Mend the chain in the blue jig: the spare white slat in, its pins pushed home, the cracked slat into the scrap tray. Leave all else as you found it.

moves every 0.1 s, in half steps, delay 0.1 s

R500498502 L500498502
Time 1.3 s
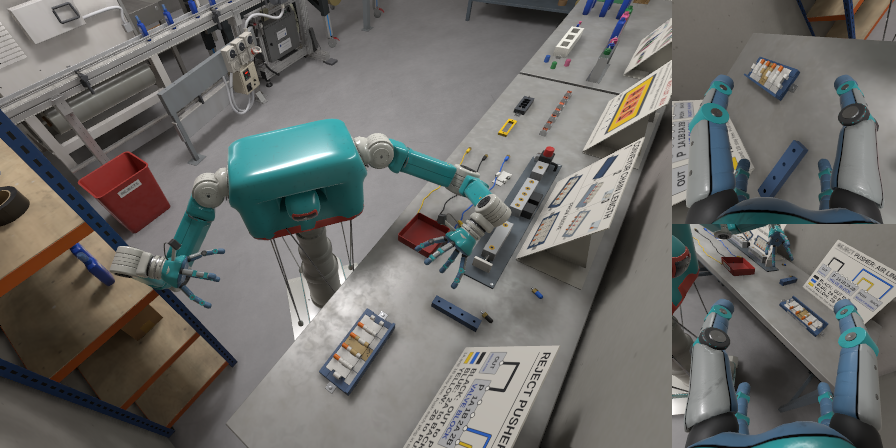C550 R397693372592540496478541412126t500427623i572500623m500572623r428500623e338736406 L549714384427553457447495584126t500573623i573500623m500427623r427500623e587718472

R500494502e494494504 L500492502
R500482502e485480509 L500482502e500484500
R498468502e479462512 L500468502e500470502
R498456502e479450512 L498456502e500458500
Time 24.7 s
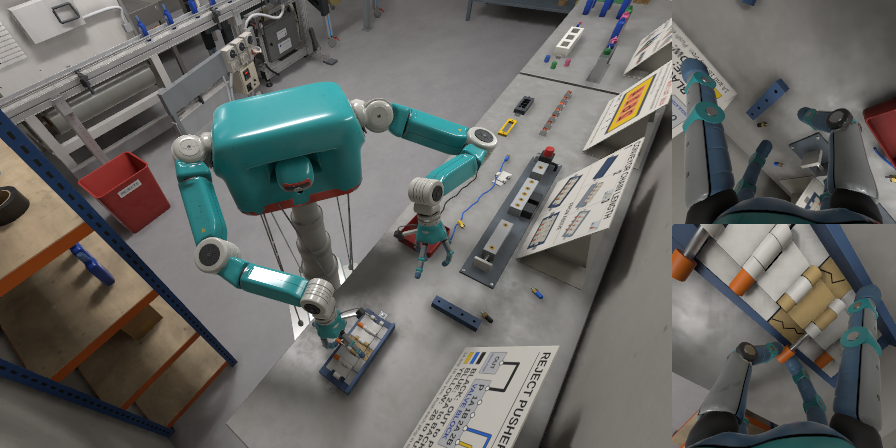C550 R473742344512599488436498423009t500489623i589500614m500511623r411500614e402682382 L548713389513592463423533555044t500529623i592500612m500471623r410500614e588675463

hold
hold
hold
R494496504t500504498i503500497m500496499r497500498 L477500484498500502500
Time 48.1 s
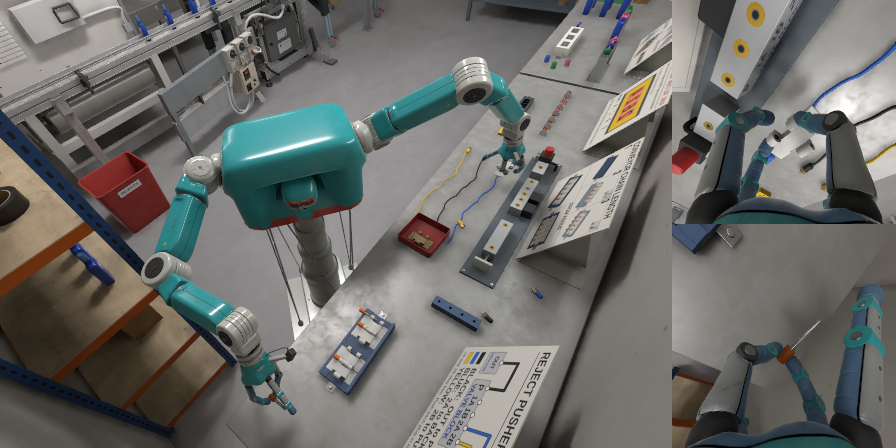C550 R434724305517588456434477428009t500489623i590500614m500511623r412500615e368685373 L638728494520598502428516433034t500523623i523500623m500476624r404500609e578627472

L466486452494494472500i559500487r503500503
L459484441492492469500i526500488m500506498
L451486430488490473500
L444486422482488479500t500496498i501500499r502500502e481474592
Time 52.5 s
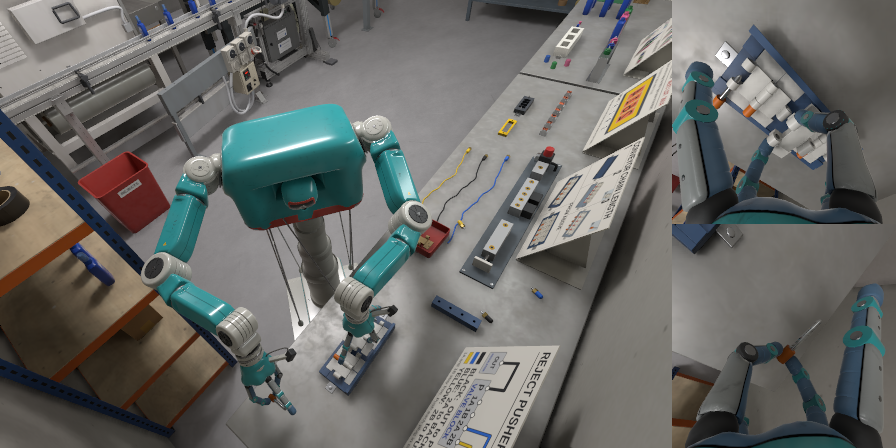C550 R434725305517588456434477428009t500489623i590500614m500511623r412500615e368685373 L494732345502600500580499439036t500525623i588500615m500476624r409500613e531688405

L500512502500500504500
L500506502500500502500
L498500500500500502500
hold
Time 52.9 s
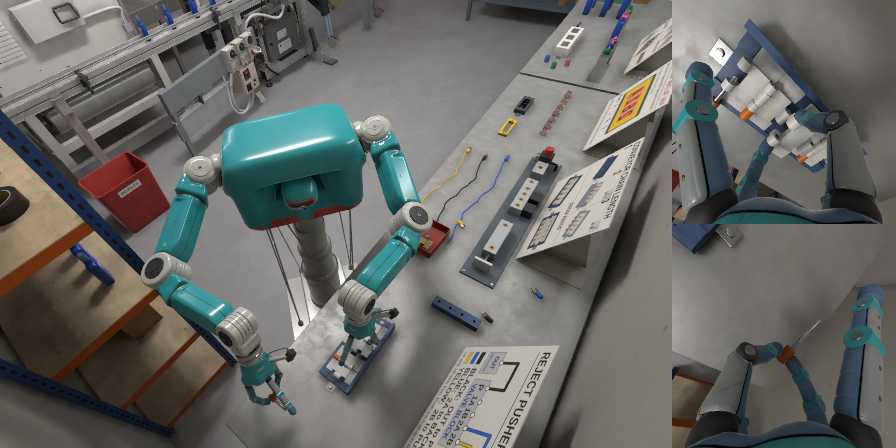C550 R434725305517588456434477428009t500489623i590500614m500511623r412500615e368685373 L494734344499600501580501440036t500525623i588500615m500476624r409500613e531689405

L500496502
hold
L500498502
L500502502
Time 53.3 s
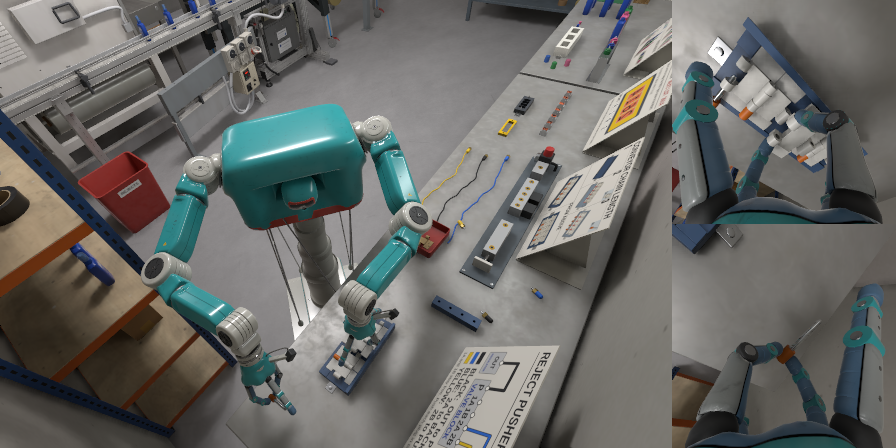C550 R434725305517588456434477428009t500489623i590500614m500511623r412500615e368685373 L494735344498600501580502439036t500525623i588500615m500476624r409500613e531689405

L500506504
L500508504
L500506504
L500502502
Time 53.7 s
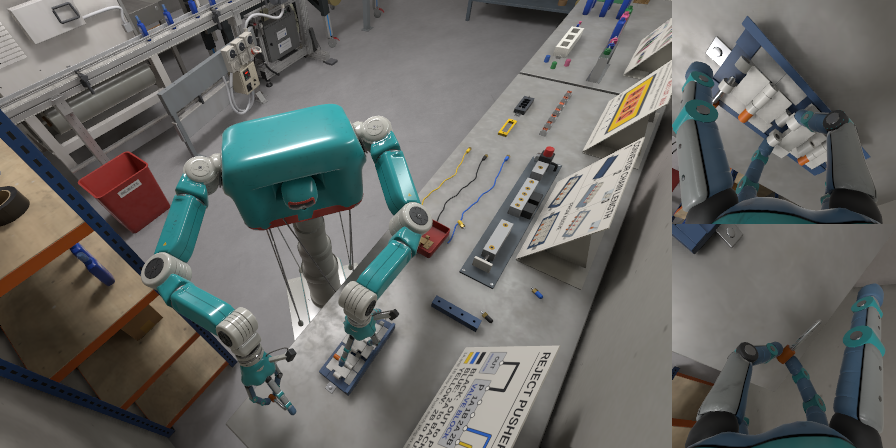C550 R434725305517588456434477428009t500489623i590500614m500511623r412500615e368685373 L494736344498600501580502440036t500525623i588500615m500476624r409500613e531690405

L500500500
L500500500500502500500
hold
L500500502
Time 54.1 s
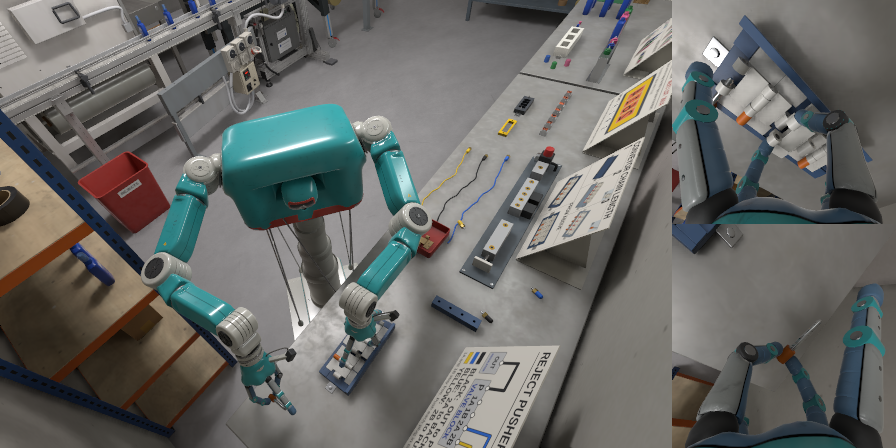C550 R434725305517588456434477428009t500489623i590500614m500511623r412500615e368685373 L494737344498600501579502439036t500525623i588500615m500476624r409500613e531690406

L498502504
L498506504
L500508502
L500508500
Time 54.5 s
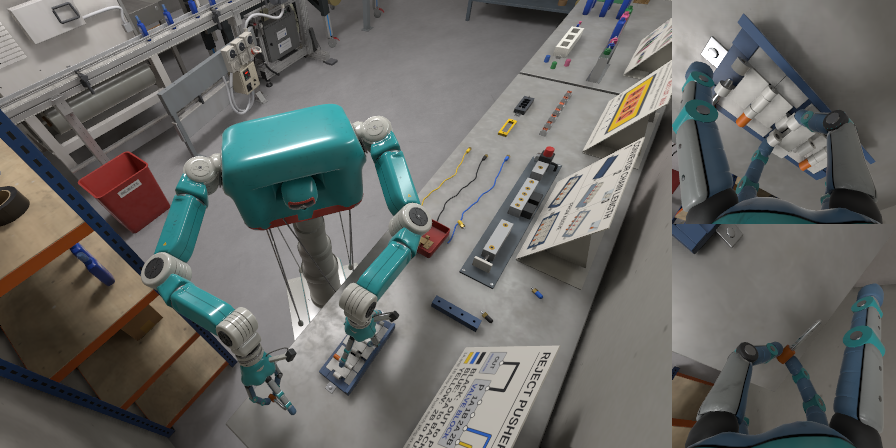C550 R434725305517588456434477428009t500489623i590500614m500511623r412500615e368685373 L494738345498600501579502439036t500525623i588500615m500476624r409500613e531691406

L498506502
L498506502
L500508502
L500508502
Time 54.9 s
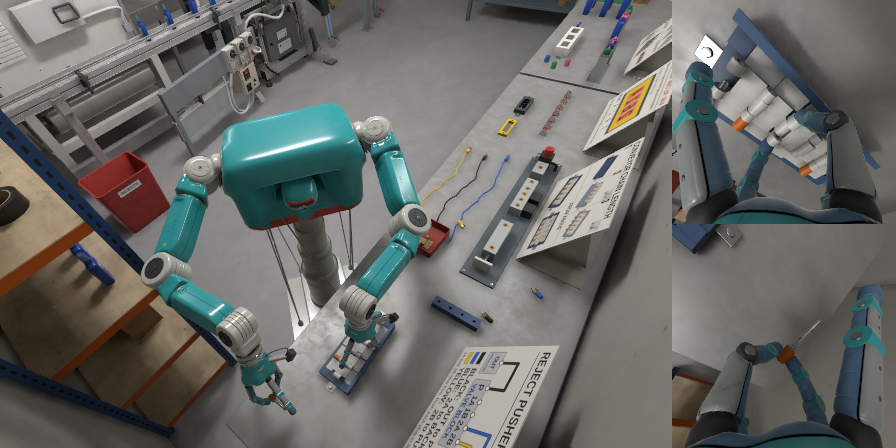C550 R434725305517588456434477428009t500489623i590500614m500511623r412500615e368685373 L494741344498600501579502439036t500525623i588500615m500476624r409500613e531692406

hold
hold
hold
Lt500497499m500503499
Lt500499500m500501500
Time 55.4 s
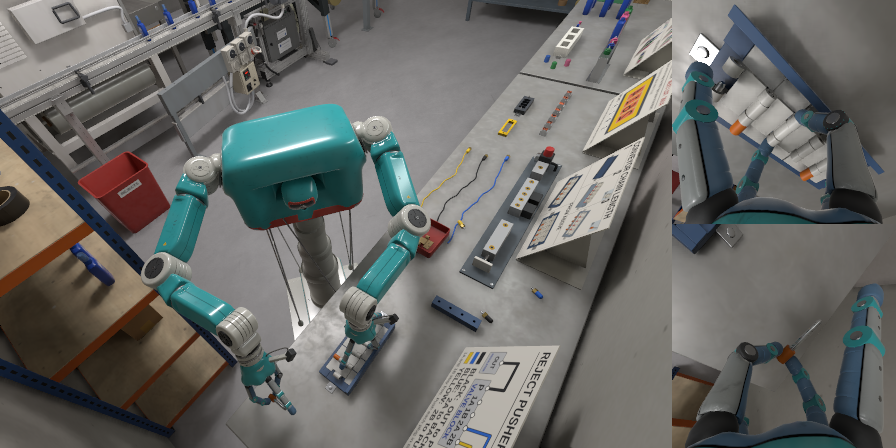C550 R434725305517588456434477428009t500489623i590500614m500511623r412500615e368685373 L494742344498600501579502439037t500526623i588500615m500476624r409500613e531693406

L500496502t500501500m500499500
Lt500503500m500497500
Lt500504500m500496500
Lt500504500m500496500
Lt500501500i502500499m500496500r499500499
Li505500497r497500497
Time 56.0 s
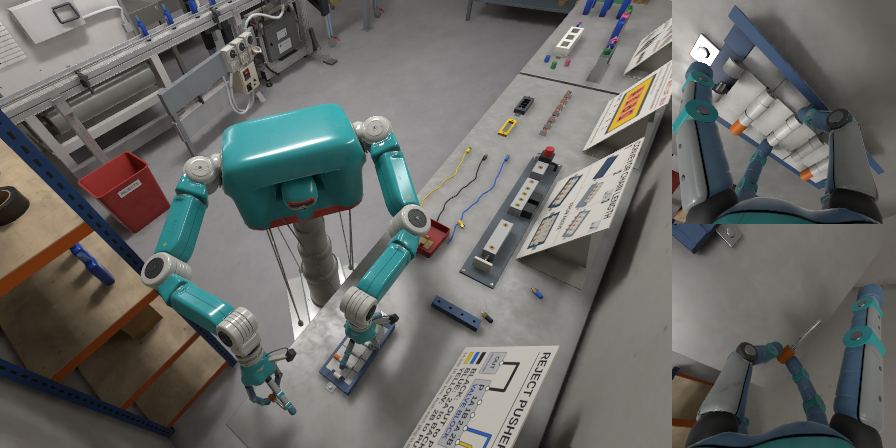C550 R434725305517588456434477428009t500489623i590500614m500511623r412500615e368685373 L494742344498600501579502439044t500529623i588500615m500472624r409500613e531693406

Li506500496m500499499r496500497
L500496502i505500496r494500495
L500484502i503500497
L500462504r497500497
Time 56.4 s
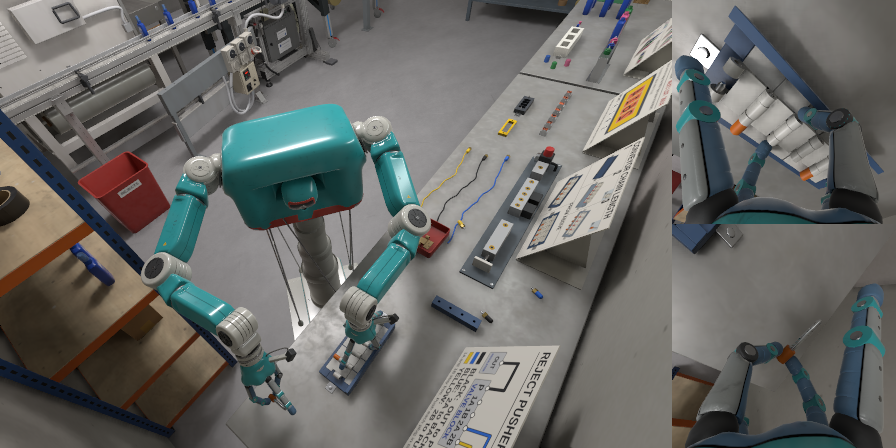C550 R434725305517588456434477428009t500489623i590500614m500511623r412500615e368685373 L494742345498600501579502439045t500529623i594500610m500470623r407500611e531693406

R503498508 L503448512492500503500i502500498r498500498
R511500519502500500500 L510446529478498504500
R520504529506500502500 L519448543470498504500
R529506540508500499500 L526444554464500505500
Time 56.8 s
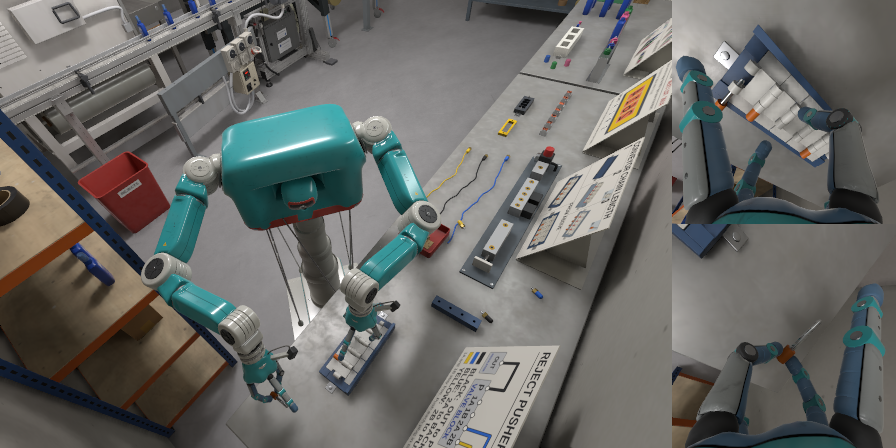C550 R435725307517589457434478428009t500489623i590500614m500511623r412500615e368685373 L495732348497600490580496440045t500529623i594500611m500470623r404500609e538692408

R536510551510498499500 L533440564460500503500i503500497e588520547
R541514561512498499500 L542438571462500501500
R549516568514498499500 L560440576472500498500i503500497e590492555
R554518574516498501500 L578446576484498495500e597462559
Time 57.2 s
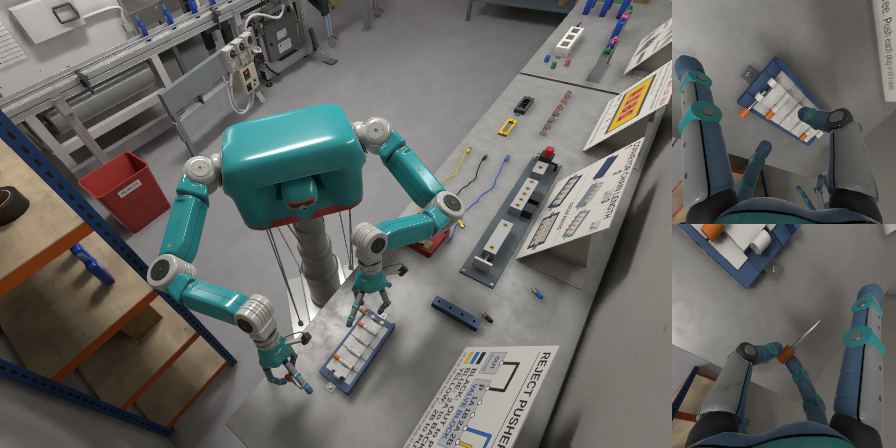C550 R444728319518592464435484426009t500489623i590500614m500511623r412500615e371687373 L503719361497593463580480443045t500529623i594500610m500470623r404500608e557695418

R556518578518498501500 L590450575495498492500e593444563
R556518578518500499500 L596454573501500490500e586432570
R554520576516500499500 L600456573505498488500e576436576
R554520572516498501500 L600456573505498488500e569446587
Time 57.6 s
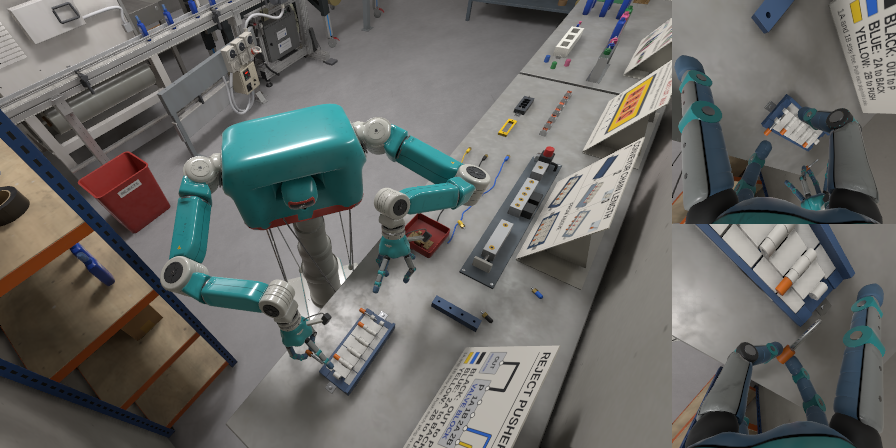C550 R456733336518596477435494424009t500489623i590500614m500511623r412500615e378690373 L522709378504591459579472445045t500529623i594500610m500470623r404500608e577684433

R551522558514498505500 L595458569505498488500e559450592
R543524541513500509500 L589462563505498490500
R534520524509500509500 L568470549505498492500
R525516510504500506500 L543478533504500494500
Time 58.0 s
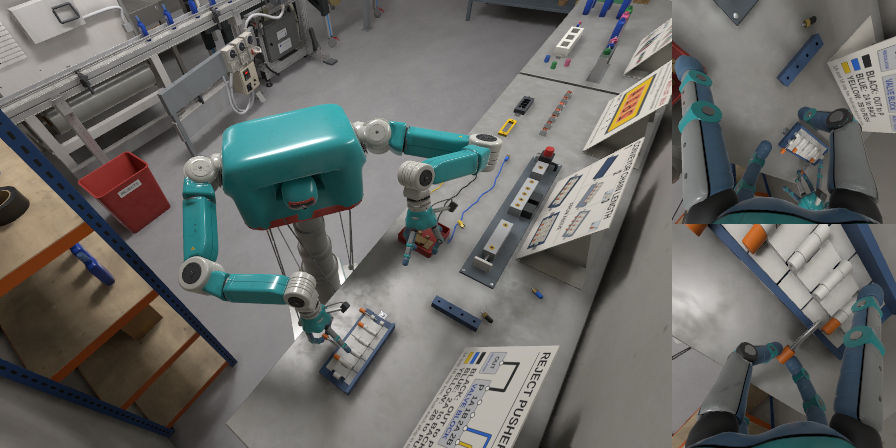C550 R466739347513598487436498423009t500489623i590500614m500511623r412500615e388693375 L542700393511592462578468446045t500529623i594500610m500470623r404500608e589673453

R514510503 L521488516
R508504501 L509494507
L504496504
hold
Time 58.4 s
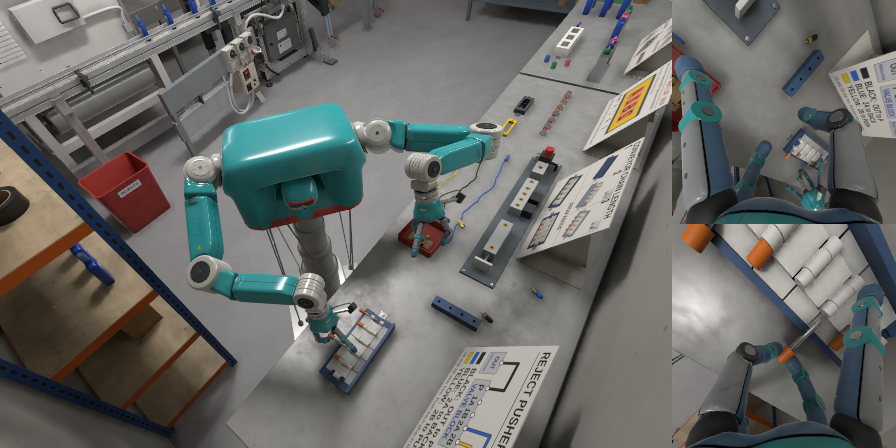C550 R469741348512599488436498423009t500489623i590500614m500511623r412500615e394693376 L547699396513592463577467445045t500529623i594500610m500470623r404500608e592669461

hold
hold
R502500500
R506502498
R508500497
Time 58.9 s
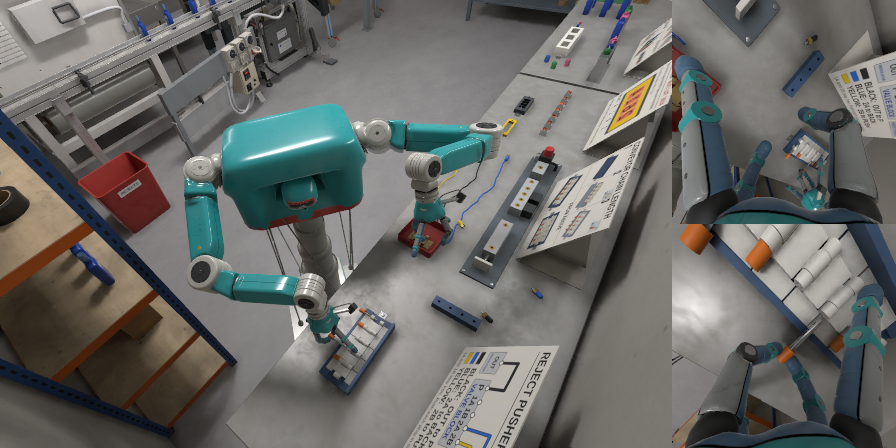C550 R469742348512599488436498423009t500489623i590500614m500511623r412500615e394694376 L547698396513592464577467445045t500529623i594500610m500470623r404500608e592669462

R508496495
R508496495
R506496496500500498500
R504496498
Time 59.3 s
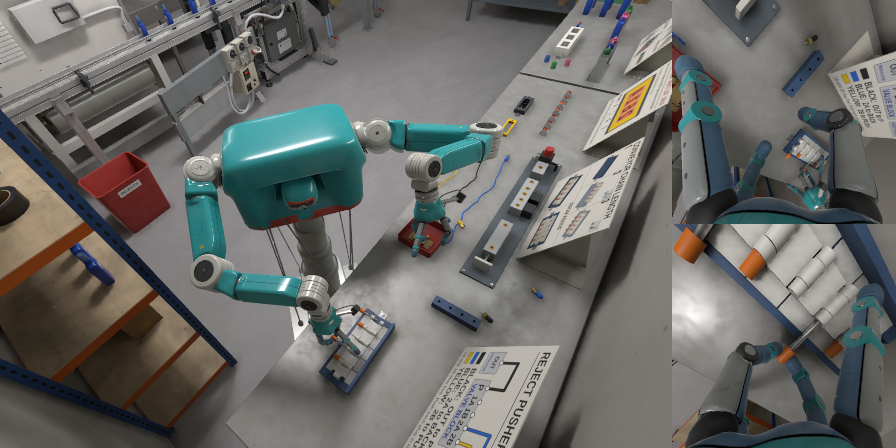C550 R471742346512599488436498423009t500489623i590500614m500511623r412500615e396693376 L547698396513592464577467445045t500529623i594500610m500470623r404500608e592669462

hold
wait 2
R500498500
R504498498
R508496495
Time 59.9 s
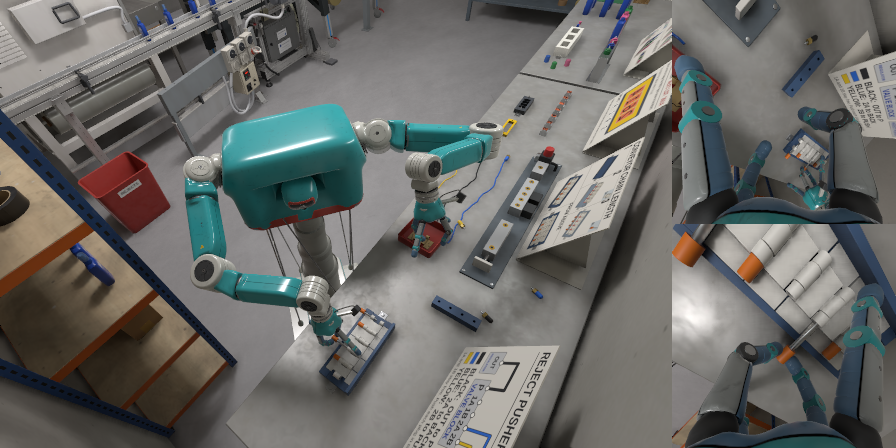C550 R471742346513598488436499423009t500489623i590500614m500511623r412500615e396693376 L547698396513592464577467445045t500529623i594500610m500470623r404500608e592669462

R508496495
R508496495
R508494493
R508494493
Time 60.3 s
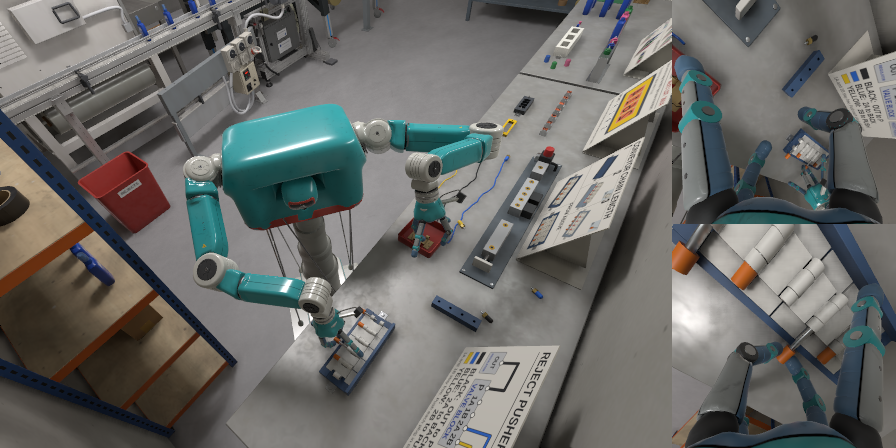C550 R473742345513598488436499423009t500489623i590500614m500511623r412500615e399692376 L547698396513592464577467445045t500529623i594500610m500470623r404500608e592669462

R508496495
R508498495
R508498495
R508496495
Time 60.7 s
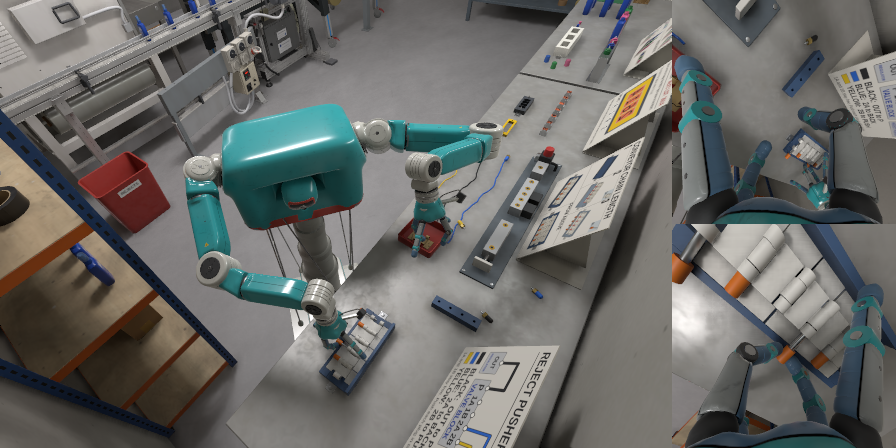C550 R475742343513598488436499423009t500489623i590500614m500511623r412500615e402691377 L547698396513592464577467445045t500529623i594500610m500470623r404500608e592669462

R508496493
R508496493
R508498495
R508498495
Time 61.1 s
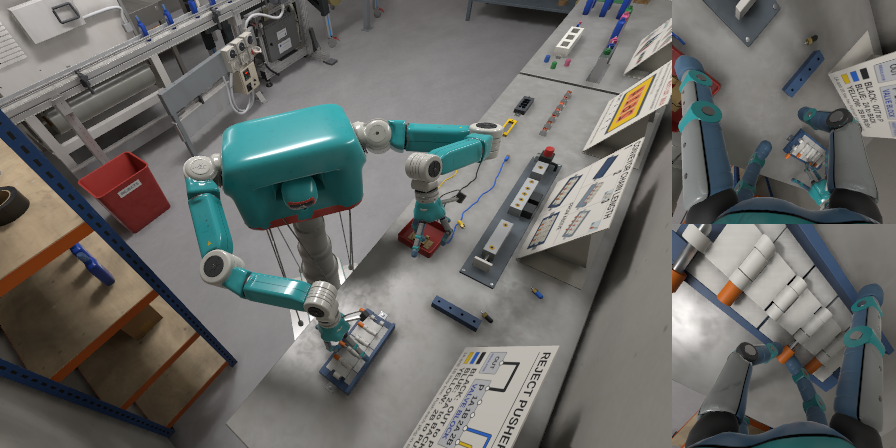C550 R476741342513598488436499423009t500489623i590500614m500511623r412500615e404690377 L547698396513592464577467445045t500529623i594500610m500470623r404500608e592669462

R508496493
R508496493
R508498495
R506498498
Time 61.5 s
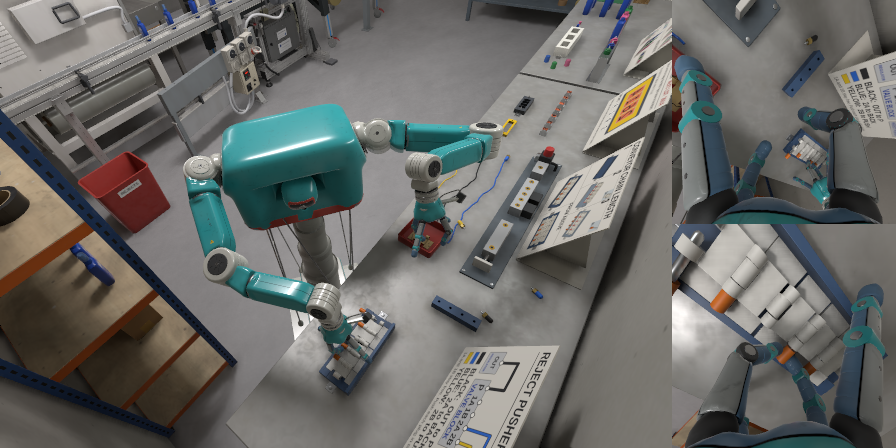C550 R478741340513598488436499423009t500489623i590500614m500512623r412500615e406689378 L547698396513592464577467445045t500529623i594500610m500470623r404500608e592669462

hold
hold
hold
Rt500504498m500496499
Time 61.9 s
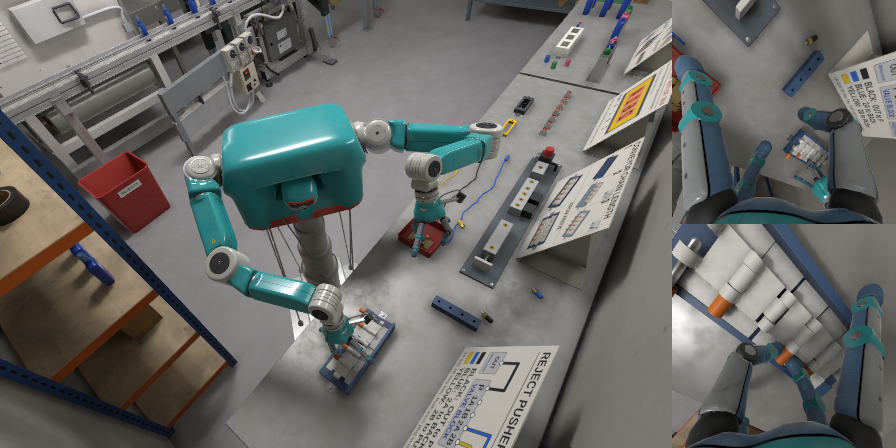C550 R479741340513598488436499423009t500489623i590500614m500512623r412500615e408689378 L547698396513592464577467445045t500529623i594500610m500470623r404500608e592669462

Rt500502499m500498499r499500499
R500496500t500499500m500500499r499500500
Rt500498500m500502500
Rt500497500m500503500r499500499
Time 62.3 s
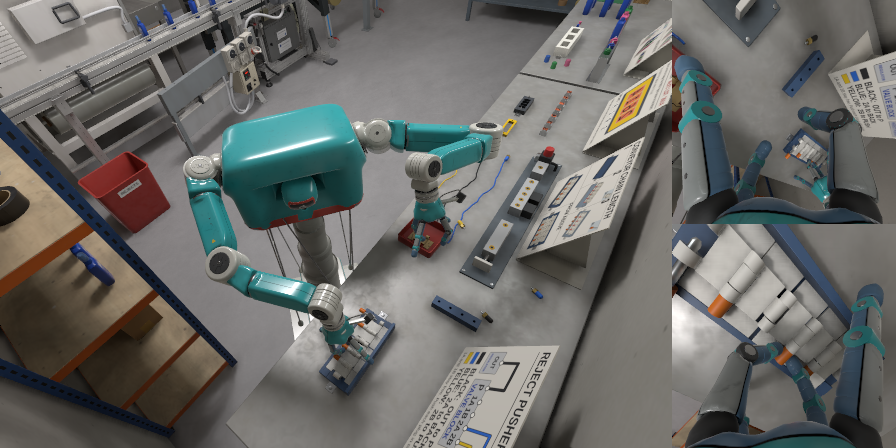C550 R479741340513598488436499423010t500489623i590500614m500512623r413500616e408689378 L547698396513592464577467445045t500529623i594500610m500470623r404500608e592669462

Rt500497500m500503500
Ri501500499r499500499
Ri503500497r495500496
Rt500499500i504500497r493500495
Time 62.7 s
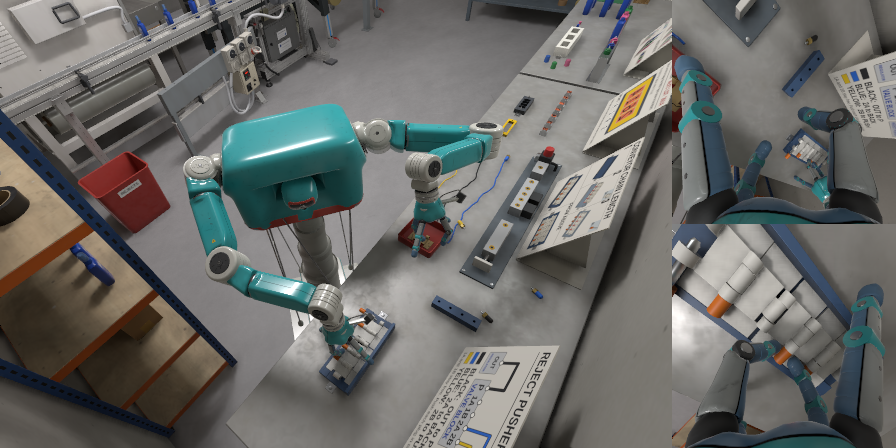C550 R479741339513598488436499423016t500485623i590500614m500515623r412500615e408689378 L547698396513592464577467445045t500529623i594500610m500470623r404500608e592669462

R500486506i503500497
R501468514498500498500r496500496
R506460532494500494500i503500497r497500498
R516466553491500491500i503500497
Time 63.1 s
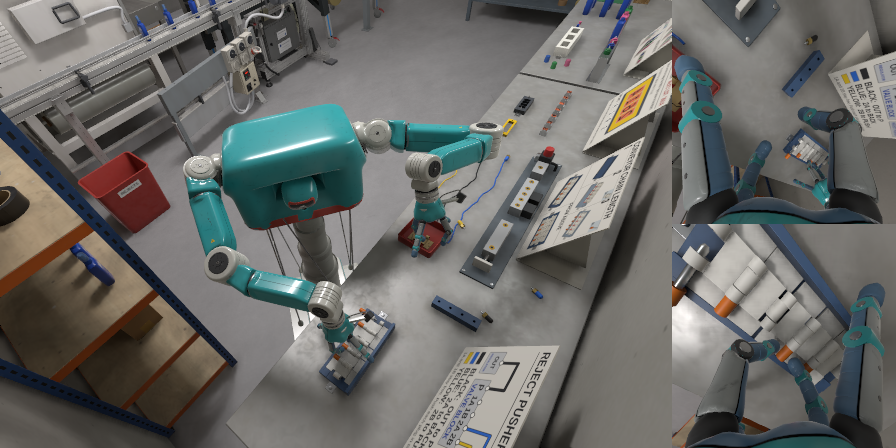C550 R479738341513598487436499423018t500484623i590500613m500515623r406500610e407688378 L547698396513592464577467445045t500529623i594500610m500470623r404500608e592669462

R523480568493500492500e488520503
R530492574
R534498574502500500500
R532500572502500502500
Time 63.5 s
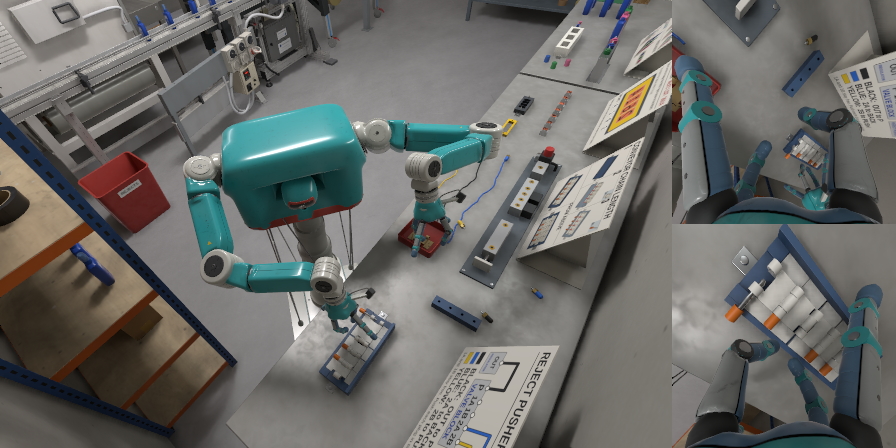C550 R484734354518597483436498423018t500484623i590500614m500515623r404500609e404691378 L547698396513592464577467445045t500529623i594500610m500470623r404500608e592669462

R527500564502500502500
R522500548502500502500
R514498531
R507498517
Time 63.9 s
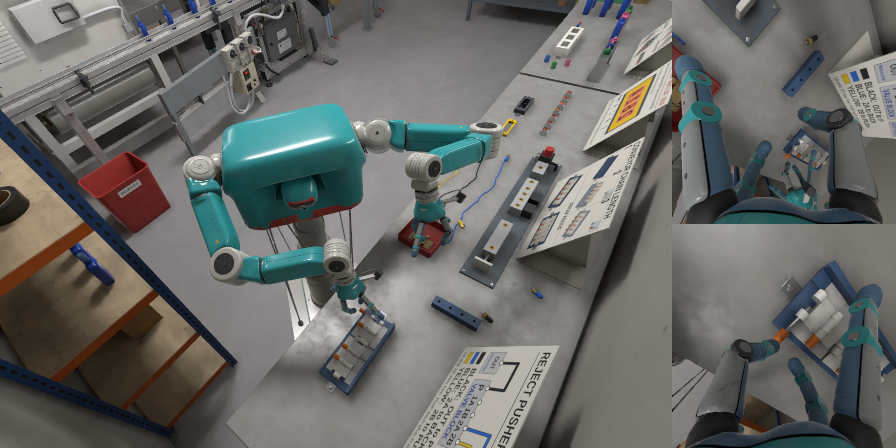C550 R490735367517597484436498423018t500484623i590500614m500515623r404500609e410692380 L547698396513592464577467445045t500529623i594500610m500470623r404500608e592669462

hold
hold
R500500500
R503516492504500504500
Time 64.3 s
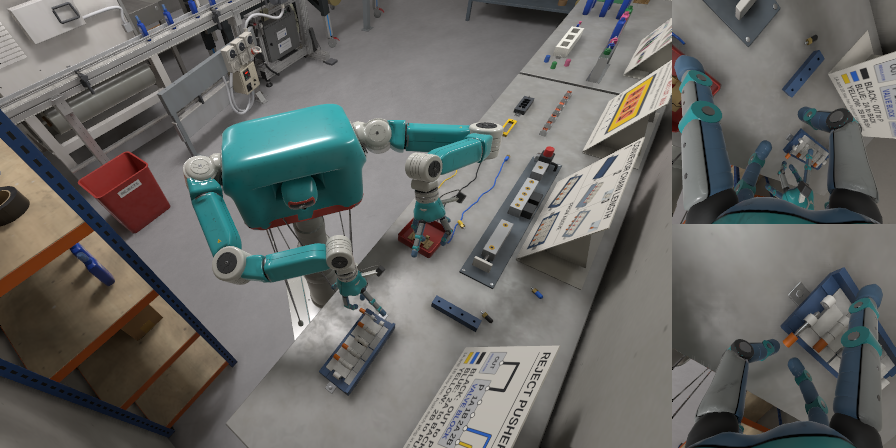C550 R491735369516597484436499423018t500484623i590500614m500515623r404500609e411692381 L547698396513592464577467445045t500529623i594500610m500470623r404500608e592669462

R507532483507500508500
R507530485505500508500
R504518494
R500510500
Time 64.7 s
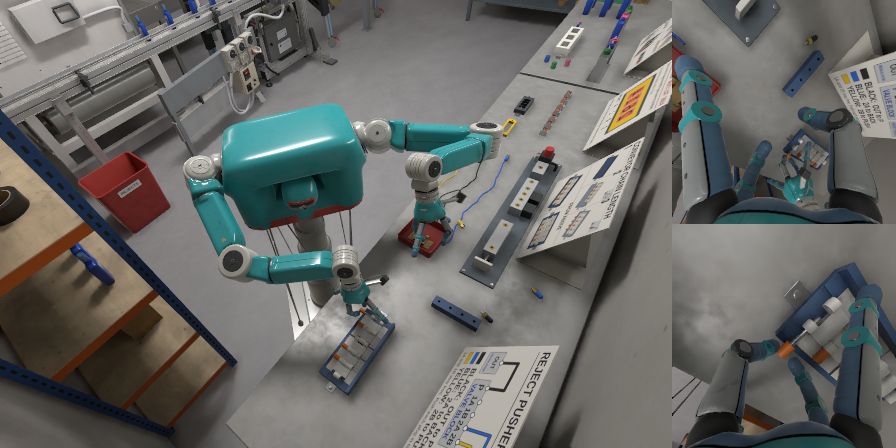C550 R492741366512599488436498423018t500484623i590500614m500515623r404500609e414692382 L547699396513592464577467445045t500529623i594500610m500470623r404500608e592669462

R498506502
R500502502
hold
hold
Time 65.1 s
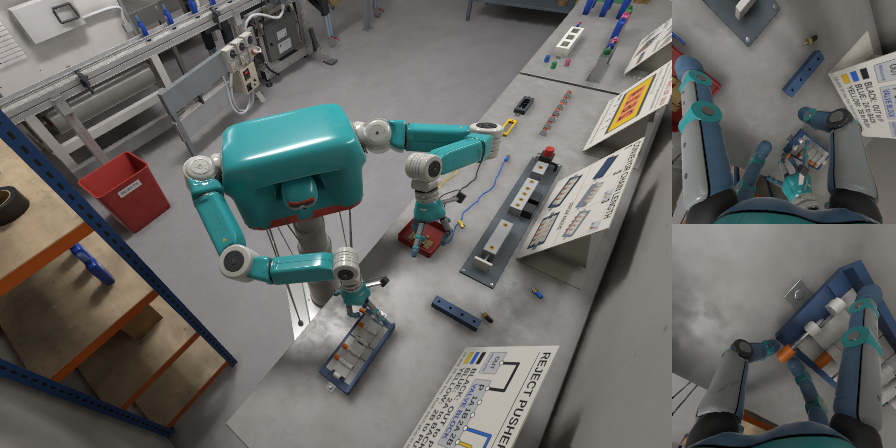C550 R492743366512599488436498423018t500484623i590500614m500515623r404500609e414693383 L547698396513592464577467445045t500529623i594500610m500470623r404500608e592669462

hold
Rt500505500i507500494m500495500
hold
Rt500505500i506500495m500495500
Rt500505500m500495500
Rt500503499m500496498
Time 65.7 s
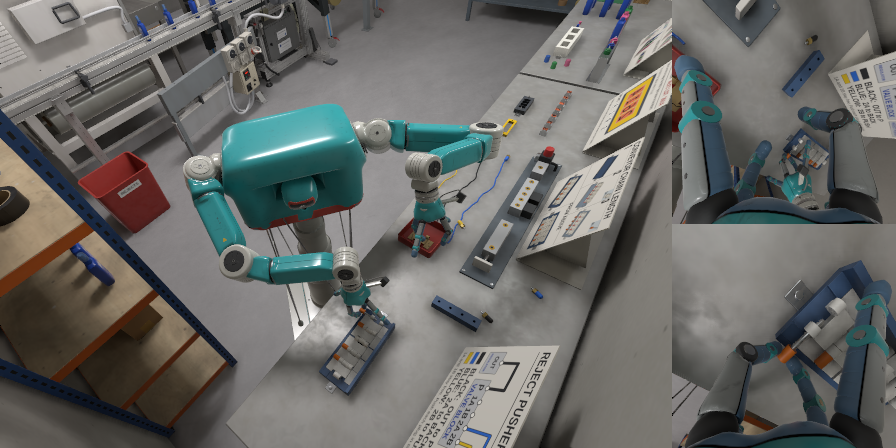C550 R492742366512599488436498423010t500488624i595500610m500512624r404500609e414693383 L547698396513592464577467445045t500529623i594500610m500470623r404500608e592669462

Rt500504497i499500501m500494496r504500503
Ri497500503r505500504
Rt500506498i496500504m500492497r505500504
Rt500505498i496500503r505500504
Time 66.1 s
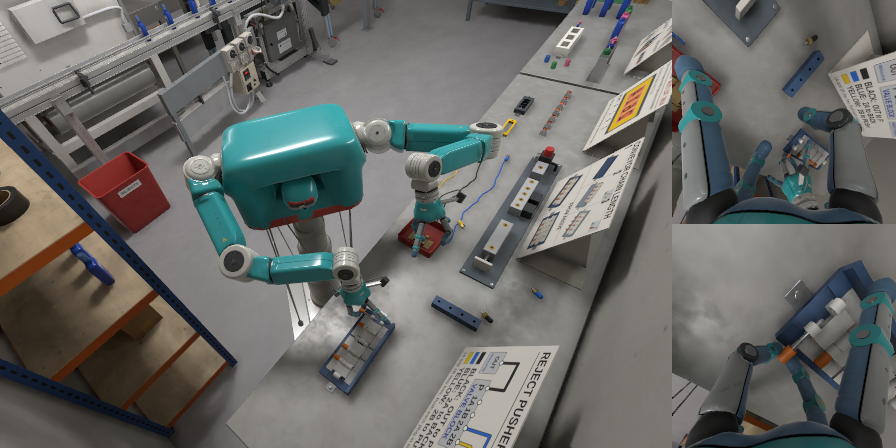C550 R492742366512598488436498423009t500489623i595500610m500511623r407500611e414693383 L547698396513592464577467445045t500529623i594500610m500470623r404500608e592669462

hold
Ri499500501r505500504
hold
R496496504
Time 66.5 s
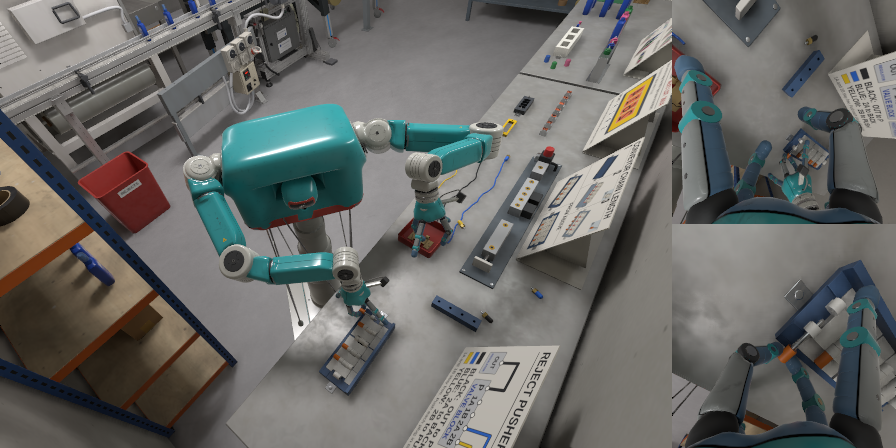C550 R492742366512599488436498423009t500489623i588500615m500511624r411500615e414693383 L547698396513592464577467445045t500529623i594500610m500470623r404500608e592669462

R493496509
R485496513r499500499
R479496518
R475492518500500498500
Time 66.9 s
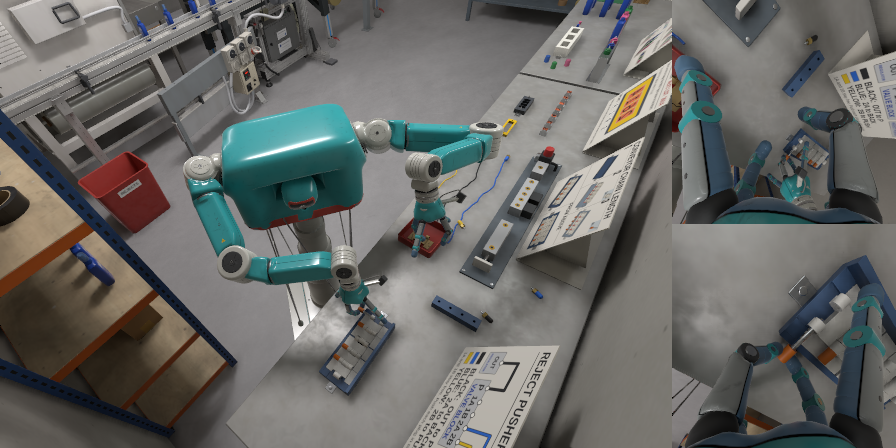C550 R490742368512598488436498423009t500489623i590500614m500511624r414500616e412694382 L547698396513592464577467445045t500529623i594500610m500470623r404500608e592669462

R471482516498500496500m500492496r501500500
R464478499496500494500e457508487
R456482473496500494500e451506486
R452488453e451500486
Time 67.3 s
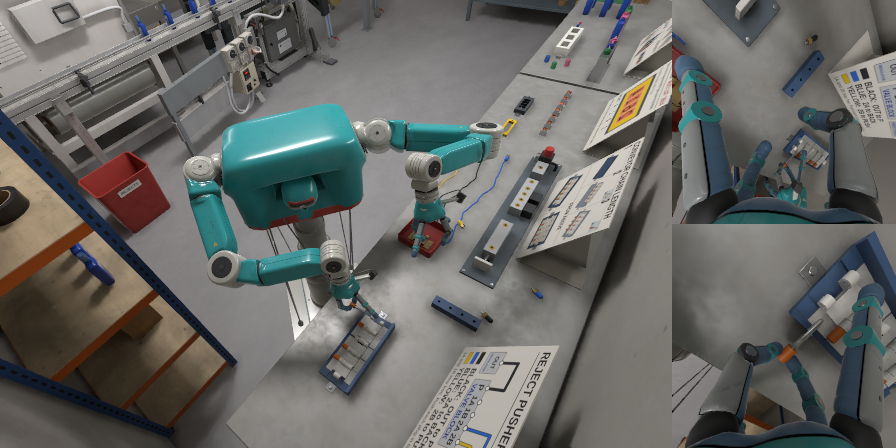C550 R484740370515598486436498423009t500489623i591500614m500511624r414500616e405695379 L547698396513592464577467445045t500529623i594500610m500470623r404500608e592669462

R454496445500500500500e457496489
R466506452502500504500e475496494
R485514465504500506500e500498500
R500514478504500506500
